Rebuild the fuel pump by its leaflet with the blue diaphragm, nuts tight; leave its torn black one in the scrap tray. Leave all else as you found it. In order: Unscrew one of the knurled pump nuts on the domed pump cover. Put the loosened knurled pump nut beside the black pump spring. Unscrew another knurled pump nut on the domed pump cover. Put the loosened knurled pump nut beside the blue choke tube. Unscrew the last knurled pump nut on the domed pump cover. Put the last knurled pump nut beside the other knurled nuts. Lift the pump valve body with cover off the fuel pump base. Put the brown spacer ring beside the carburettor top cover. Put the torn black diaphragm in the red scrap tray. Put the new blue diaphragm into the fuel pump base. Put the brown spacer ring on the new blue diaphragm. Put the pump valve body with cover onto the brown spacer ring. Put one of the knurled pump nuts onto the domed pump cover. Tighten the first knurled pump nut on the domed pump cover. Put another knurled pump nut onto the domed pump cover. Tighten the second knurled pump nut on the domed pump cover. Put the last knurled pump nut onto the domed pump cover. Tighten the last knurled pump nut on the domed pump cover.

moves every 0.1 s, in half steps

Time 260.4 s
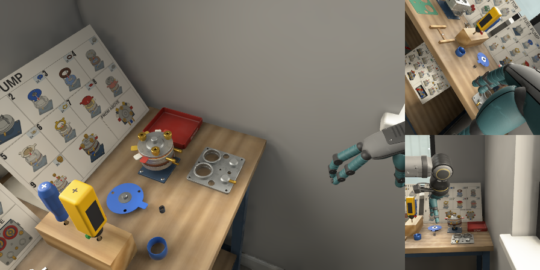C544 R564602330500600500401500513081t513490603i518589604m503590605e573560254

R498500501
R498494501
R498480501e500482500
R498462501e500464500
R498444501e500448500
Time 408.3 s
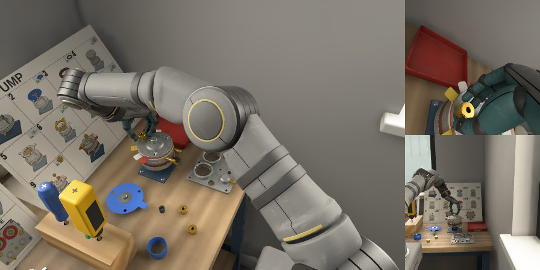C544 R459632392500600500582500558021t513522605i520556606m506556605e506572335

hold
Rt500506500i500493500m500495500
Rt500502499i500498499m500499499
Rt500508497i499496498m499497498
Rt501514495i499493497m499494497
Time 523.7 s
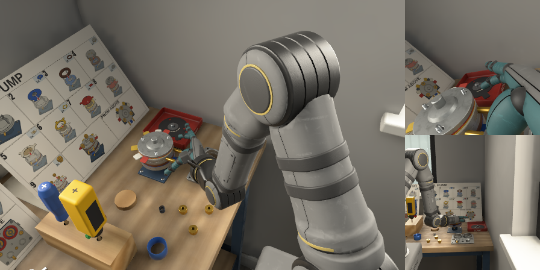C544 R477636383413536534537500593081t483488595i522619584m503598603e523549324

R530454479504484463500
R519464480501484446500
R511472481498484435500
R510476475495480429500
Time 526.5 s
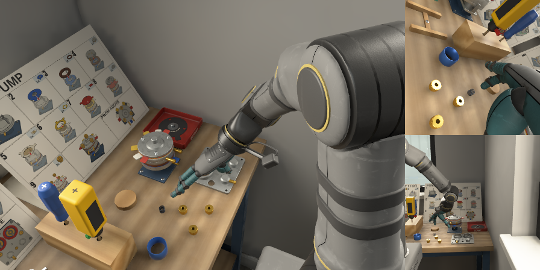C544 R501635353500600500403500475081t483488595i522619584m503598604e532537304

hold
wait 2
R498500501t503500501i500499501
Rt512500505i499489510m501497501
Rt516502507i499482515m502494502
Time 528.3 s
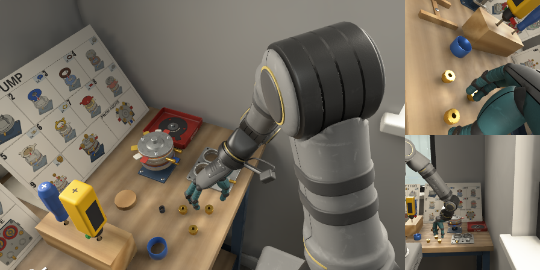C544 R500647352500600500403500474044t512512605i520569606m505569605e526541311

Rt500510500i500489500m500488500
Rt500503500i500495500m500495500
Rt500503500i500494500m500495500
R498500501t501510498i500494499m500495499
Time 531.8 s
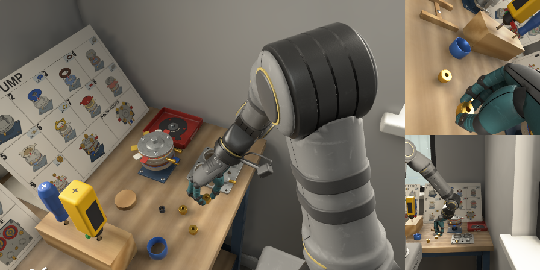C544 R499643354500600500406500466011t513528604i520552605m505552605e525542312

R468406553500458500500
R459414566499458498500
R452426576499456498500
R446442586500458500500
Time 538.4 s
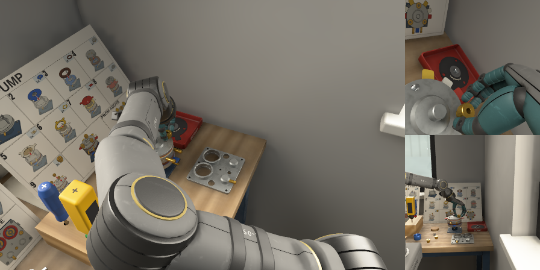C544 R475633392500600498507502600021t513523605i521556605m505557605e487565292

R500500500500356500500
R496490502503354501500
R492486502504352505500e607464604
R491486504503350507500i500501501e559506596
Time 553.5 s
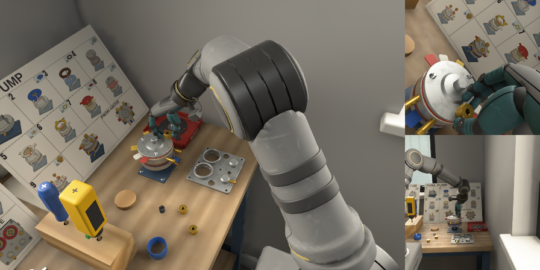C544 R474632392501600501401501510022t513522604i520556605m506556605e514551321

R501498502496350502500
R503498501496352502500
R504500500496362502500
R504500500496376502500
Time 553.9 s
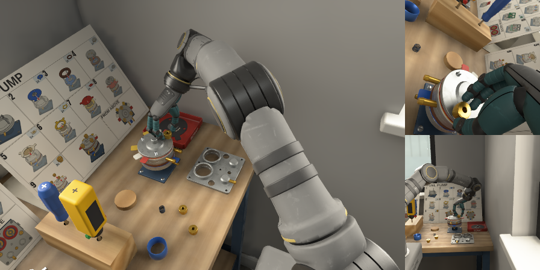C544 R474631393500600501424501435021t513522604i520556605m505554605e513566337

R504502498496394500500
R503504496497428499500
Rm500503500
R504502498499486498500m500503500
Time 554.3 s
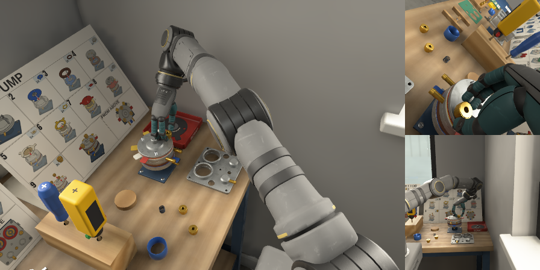C544 R475632393500600500455500411021t513522604i520556605m505556605e513583345

R502500499m500503501
hold
Rm500500501
hold
Rt500504500i500496500m500494499
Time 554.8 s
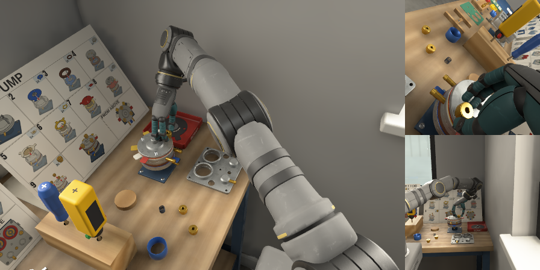C544 R475632392500600500455500411022t513522604i520556605m506557606e513584345

Rm500493499
Rt500504500i500496500
Rt500499500i500496500m500495500
Ri500495500m499500500
Rt500504499i499499500m500498499
Rt501512497i499497499m500496498
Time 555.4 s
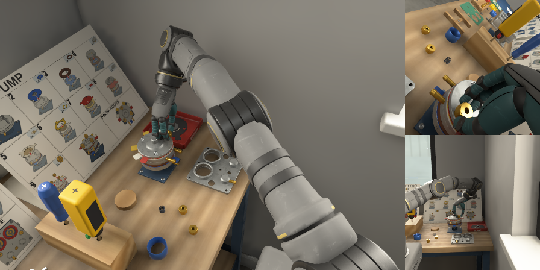C544 R475632392500600500455500411015t513524604i521551606m505552605e513584345

Rt501514496i499496498m500494497
R500500500500520500500i499495498
R500500500500552500500i499494498m499494498e496424469
R500498500502582499500
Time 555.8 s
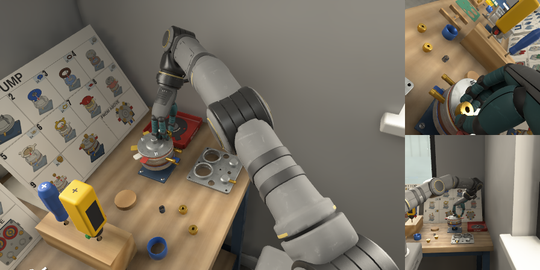C544 R475632393500600500447500415012t513526604i520551605m505551605e513580344

R500498500502608499500
R500498500502622499500m500495498
R500498500500628500500t501512497
R500498500500630500500t501514496i498493498m500494498
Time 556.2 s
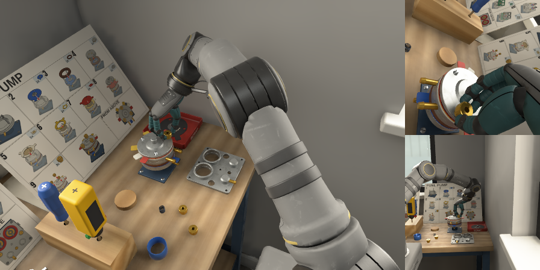C544 R475632393500600500407500462012t513526604i521551605m505550605e514561333

R500498500500632500500t502516495i498492497m500493497
R500498500502632499500t502517494e503430408
R500500500502632499500
R500500500502632499500
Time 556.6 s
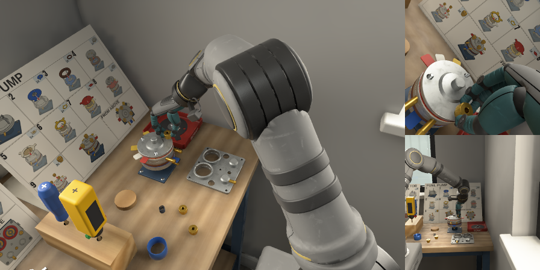C544 R475632393500600500406500534011t512526604i520550605m505550605e515549319

R502500499502632499500
R502500499502632499500
R500500500502632499500e386544395
R499498503504632498500
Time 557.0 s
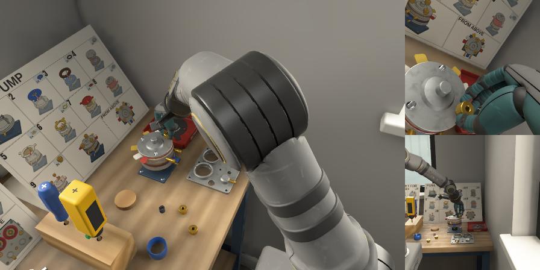C544 R475632392500600498454502589011t512528604i521552605m505551605e507547305

R496494502505630497500
R495492503505630497500
R495492503505632497500
R496494502505632496500
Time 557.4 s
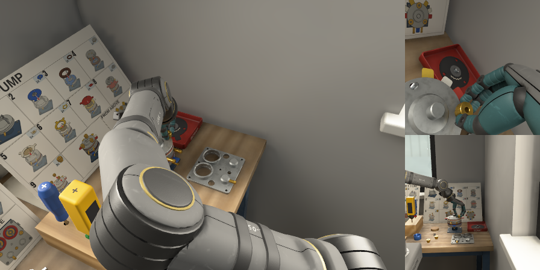C544 R475632392498600498525502597011t512527604i520551605m505550605e484569291

R496496502502632495500
R498498501502632495500
R499498503500634496500t504516495m499491496e502574616
R500500500500632496500
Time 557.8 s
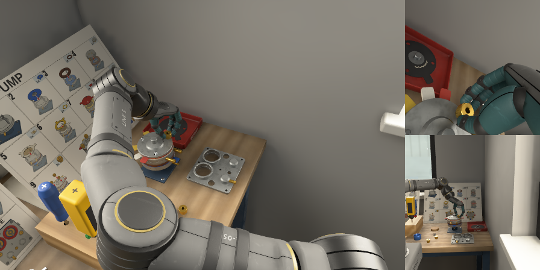C544 R475632392498600500584501555011t510527604i520550605m505552606e479586301

R500500500498628496500
R500502500498620496500
R502500499496588497500t506514495m500489495
R504500498496552497500
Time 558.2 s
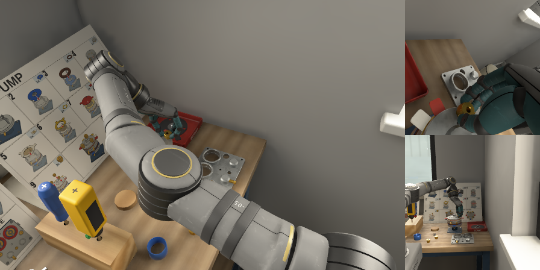C544 R475632393499600501600501491011t511529604i520551605m504552606e487591324

hold
hold
hold
hold
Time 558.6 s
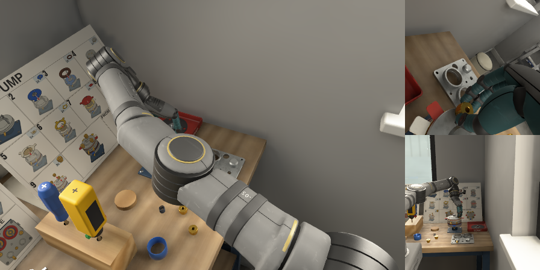C544 R475632393500600500598500482011t513528604i520551605m504551605e491592329

R502500499499494498500t501509497i499494498m500494497
R500500500499488498500t500502500i500499500m500499500
R500500500499466498500t500499500i500501500m500501500
R500498500499442498500t500499500i500502500m500502500
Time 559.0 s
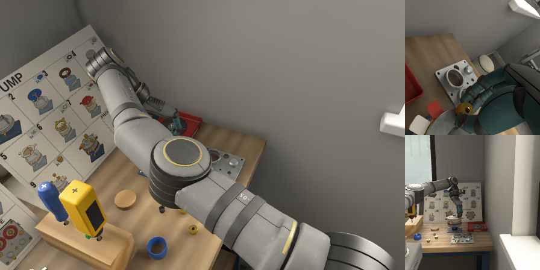C544 R475632393499600501599501487013t513526604i521552605m504552606e489591326

R500498500499408498500t501498500i500502500m500502500e438490374
R502498499499380498500t500498500i500502500m500502500
R502498499501360497500t500498500i500502500m500502500
R504496498501352497500m500501499
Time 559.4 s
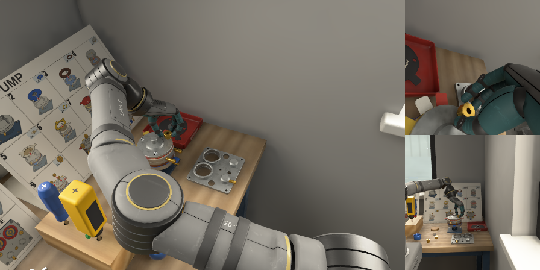C544 R474632393498600499590502544018t513524604i521555605m504555606e479588305

R504498498503350496500
R504500498503348496500t500499500m501501500e535386426
R504502498503350496500m501501500
R505506497501350497500
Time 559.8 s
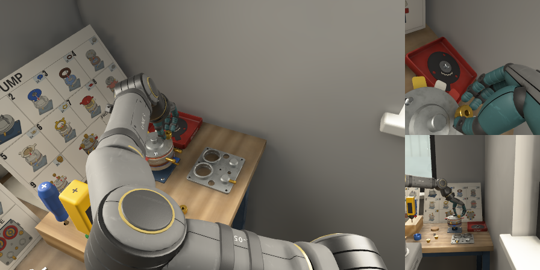C544 R475632393499600499528502596020t513523604i521556605m505556605e483571291

R504508498501352497500
R502502499502354499500
R496490502503354501500e654414615
R494486501504350503500i500501500e607468604
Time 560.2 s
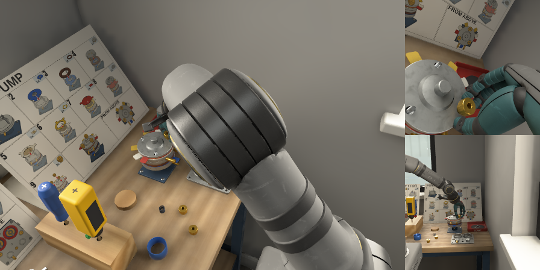C544 R476634392501600497450503587021t513523604i520556605m505556605e508547306

R493486503503348505500
R495488504501348506500
R497494504501348506500
R499498503498348505500
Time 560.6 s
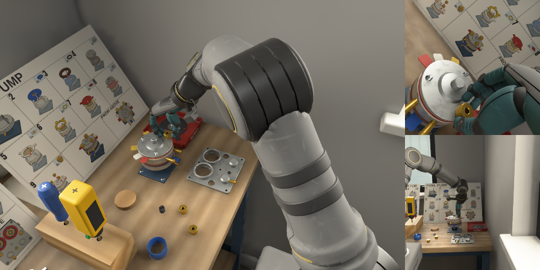C544 R475632392502600501402502521021t513523604i520556605m505556605e515550321

R501500502497348504500
R503500501496350502500
R504500500496360502500
R504500498498374501500
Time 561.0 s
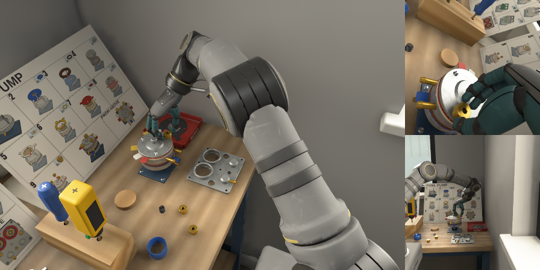C544 R474631393500600501418501442021t513522604i520556605m505556605e514566337

R504502498497392499500m501501500
R504504498497426499500
hold
hold
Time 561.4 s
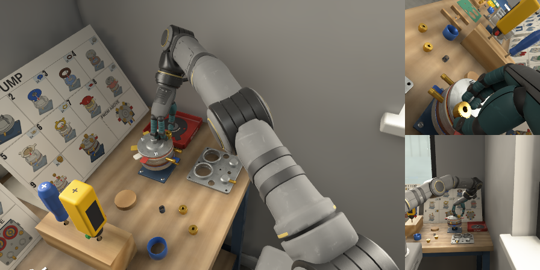C544 R475632393500600500454500411021t513523604i520556605m506556605e513583345

hold
hold
hold
Rt500505500i500496500m500495500
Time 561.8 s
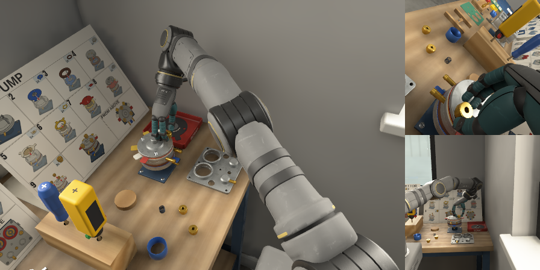C544 R475632393500600500456500410021t513523604i520556605m506556605e513585346

hold
Ri500496500m500495500
Rt500499500i500496500m500495500
Rt500504499i499499500m500498499
Rt501511497i499496499m499496498
Rt502518494i498494497m499494496
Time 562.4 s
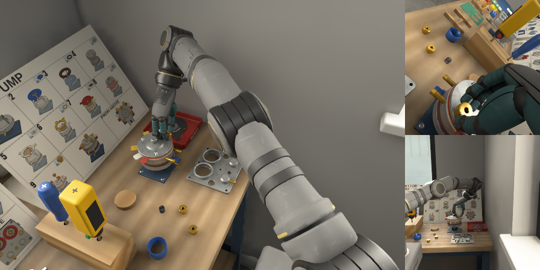C544 R475632393500600500456500410014t513526604i520552605m506552605e513585346

Rt502518493i499493497m499493496
R499500498500520500500t502518494i499492497m500492497
R499498498500552500500t502517494e497418466
R499498498502584499500
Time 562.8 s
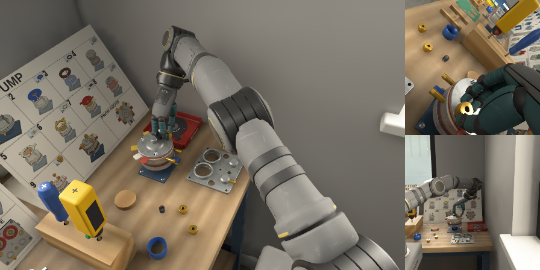C544 R475632393500600500448500415011t512527604i521552605m505551605e513580344

R499498498502608499500
R499498498502622499500
R499498498500628500500
R500498500500632500500
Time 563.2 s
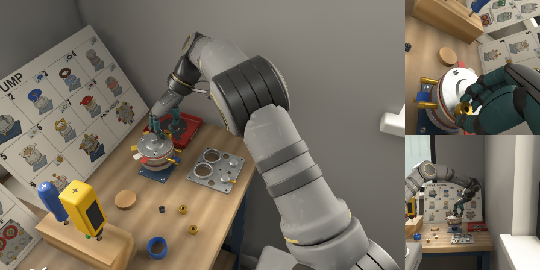C544 R475632393500600500408500462011t512527604i521551605m505550605e514561333

R499498498500632500500e508418410
R499498498500632500500
R499498498500632500500
R500498500502634499500
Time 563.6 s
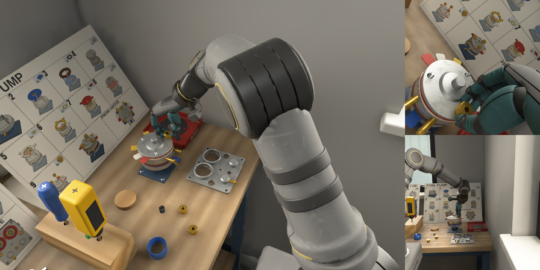C544 R475632393500600500406500534011t512527604i521551605m505550605e515549319

R500498500502634499500
R500500500502632499500e431502407
R498500501502632499500
R496498502504632498500
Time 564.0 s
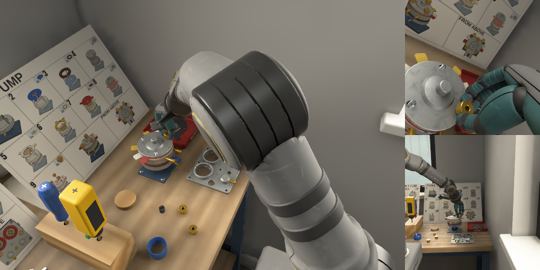C544 R475633392500600498454502589011t512528604i521552605m505551605e507547305

R495492503505632497500
R495490503508632498500t503515495i497490497
R493492503508632498500
R495494503505632497500
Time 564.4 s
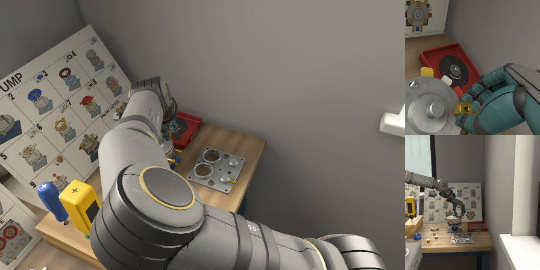C544 R475632392499600498525502597011t512527604i520552605m505550605e484569291

R495496503503632496500
R497496504503634496500t505518494
R497498504501634497500
R499498503501632497500
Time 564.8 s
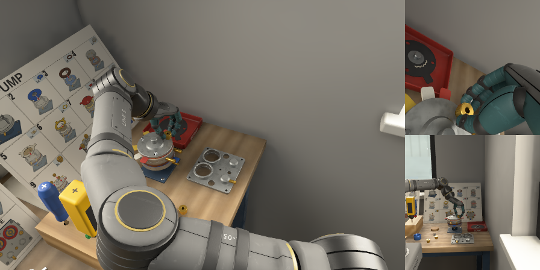C544 R475632392498600500584501555011t511527604i519551605m505552606e479586301

R501498502499628498500
R500500500498620496500
R502498499498590496500t505516494i499492497m499490495
hold
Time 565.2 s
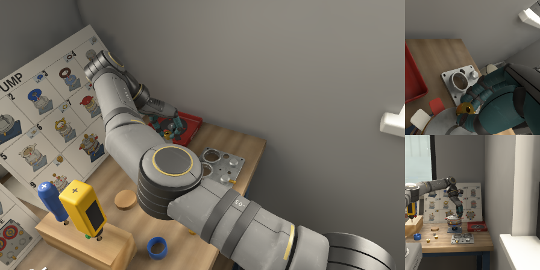C544 R475632393499600501600501491011t512528604i520552605m505552606e488590324

hold
hold
hold
Rt503512496i499493498m501493497
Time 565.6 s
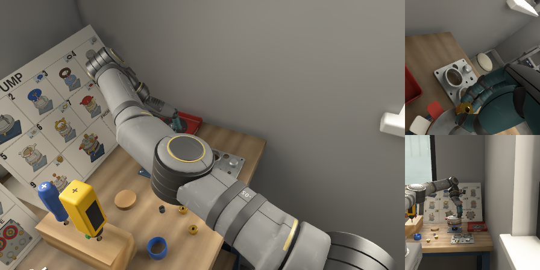C544 R475632393500600500598500482011t513528604i520552605m504551605e490591329

Rt502506498i499496499m500496498
R502498499500496500500t500501500i500499500m500499500
R503498501500484500500t500499500i500501500m499501500
R500498500500460500500i500502500m500502500e458500440
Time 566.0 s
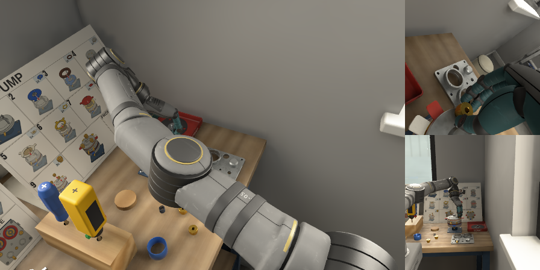C544 R475632393500600500599500487015t512525605i520553605m504552605e490591327

R500498500500432500500t500499500i500502500m500502500
R500498500500398500500t500499500i500503500m500503500
R500496500500374500500t500498500i500502500
R502496499502358499500i500501500
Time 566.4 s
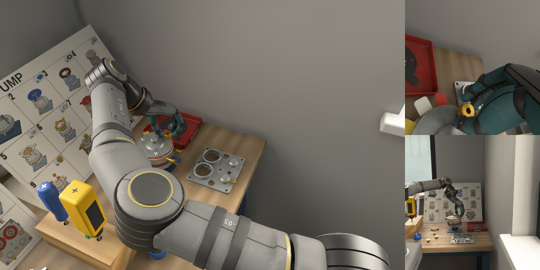C544 R474632393498600499591502541019t512524605i520556605m504555605e481589310

R502496499503352496500
R504498498503350496500
R504500498503350496500m501501500e546374438
R504502498502350499500
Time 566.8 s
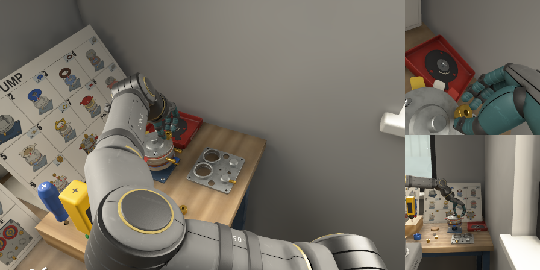C544 R475632393500600499531501595020t512523605i520556605m505556605e481575292

R504506498500352500500
R504506498500354500500
R500498500501356502500t500499500e671380618
R496488500502354504500i500501500
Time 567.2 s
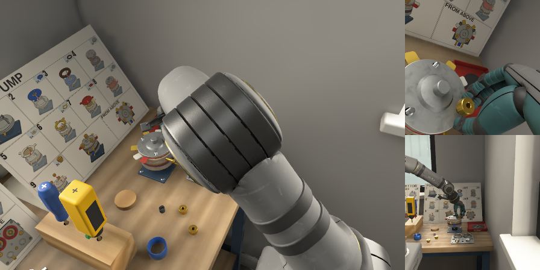C544 R476634392502600497453503588021t512523605i520556605m505556605e504549303

R492486502503352505500
R490486502503350507500
R494488505502348508500
R497494504499348507500
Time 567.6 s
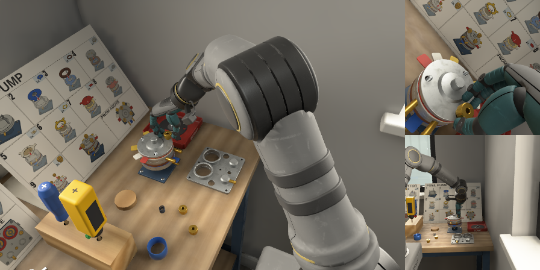C544 R475632392502600501403502525022t512522605i520557605m505556605e516548319

R499496503497348504500e491584602
R501498502497350504500
R502498499496354502500
R504500498496366502500
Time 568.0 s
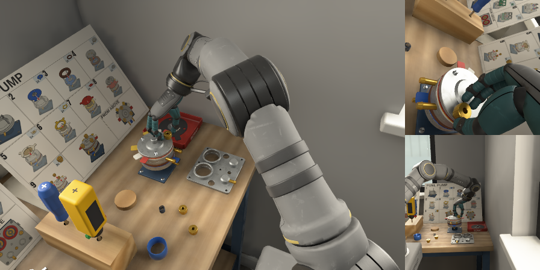C544 R474632393500600501416501445021t512522605i520556605m505555605e514563335

R504500498496378502500
R503502496497402499500
R501504497499438498500
Rm501503501
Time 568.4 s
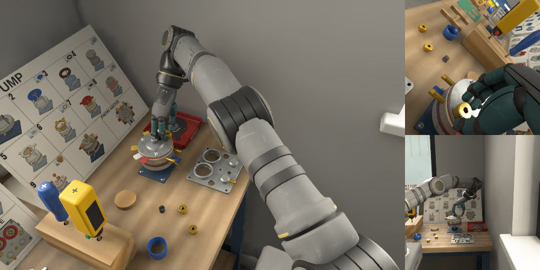C544 R475632393500600500454500411021t512522605i520556605m505555605e513581345

hold
hold
hold
Rt500503500i500498500m500498500
Rt500505500i500495500m499495500
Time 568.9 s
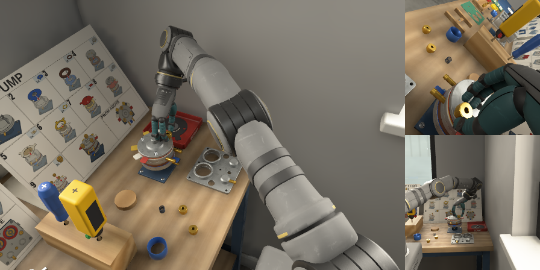C544 R475632392500600500456500410020t512523605i520555605m506556606e513584345

Rt500505500m499494500
Rt501500500i500495500m500494500
Rt500499500i500495500m500494500
Rt501505499i499499500m500498499
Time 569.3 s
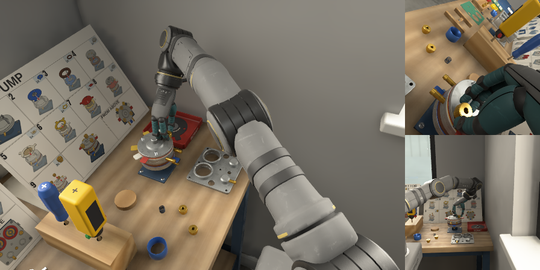C544 R475632392500600500456500410015t513523605i521551606m506550606e513584345

Rt501513496i499497498m500496497
R503500501t502520494i498494497m499494496
R500500500500504500500t502519493i499492497m499493496
R500498500500530500500t502518494m499492497
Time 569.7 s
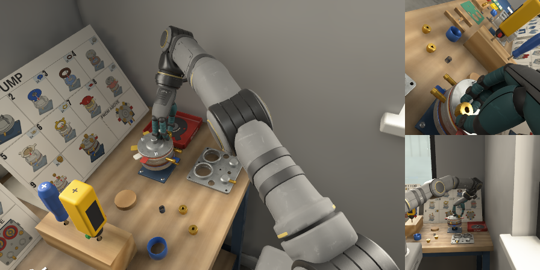C544 R475632393500600500454501411011t512527604i520551605m505550605e513583345

R500498500500562500500
R499498498500592500500e506388448
R499498498500612500500i498492497
R499498498500624500500
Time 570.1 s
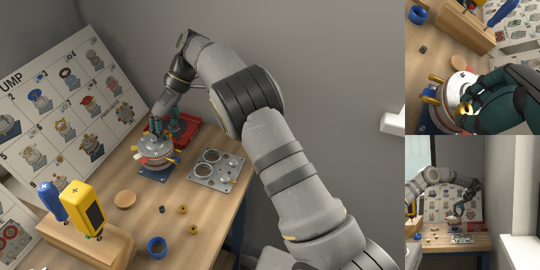C544 R475632393500600500418500443011t512527604i521551605m504549605e514569339

R500498500500630500500
R499498498502632499500
R499498498502632499500
R499498498502632499500e503432408
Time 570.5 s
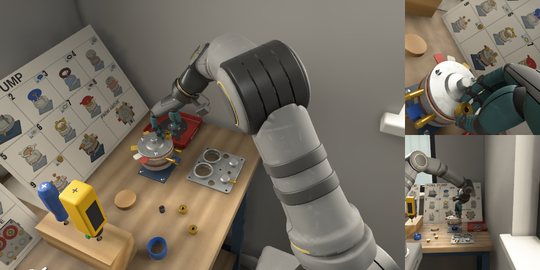C544 R475632393501600500401501513011t512527604i521551605m504549605e516553326

R500498500500632500500
R500498500500632500500
R500498500502632499500
R500500500502632499500e419512404
